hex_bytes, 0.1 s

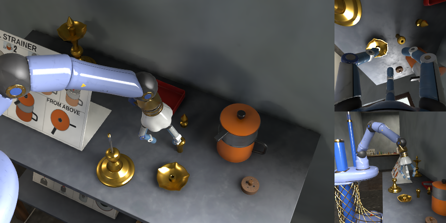R -13 1131 777, 21 97 8, 92 -22 33, 59, tips 0 -37 146, 33 19 147, -33 19 146. Base. Camera 1296, 0 79 61, 100 1 0

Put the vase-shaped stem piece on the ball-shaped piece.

85F8758CE800800800951800800800800800800800800800800800800
